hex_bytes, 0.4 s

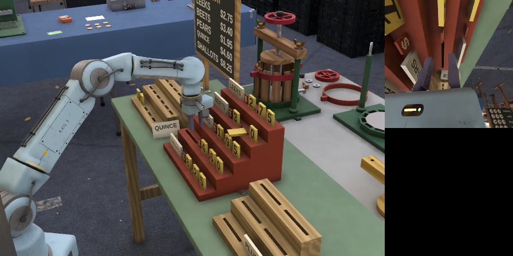R -20 752 1385, 1 100 -1, -78 1 -63, 31. Base. Camera 893, -1 48 88, 100 3 0

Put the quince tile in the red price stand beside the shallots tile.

5B97F488082282A4547AE800800800
